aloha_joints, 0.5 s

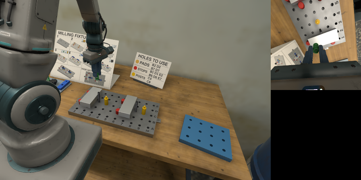R joints 14 19 20 128 -10 35 -61, 443 25 181, 1 1 -100, -96 28 0, 16. Torso joints 591. Base. Camera -131 -283 552, 80 15 -58, 25 -96 9
[0.246, 0.330, 0.347, 2.227, -0.180, 0.603, -1.059, 0.15, 0.591, 0.000, 0.000, 0.000]

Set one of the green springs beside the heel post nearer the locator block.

[0.569, 0.318, 0.336, 2.238, -0.173, 0.605, -1.554, 0.07, 0.591, 0.000, 0.000, 0.000]
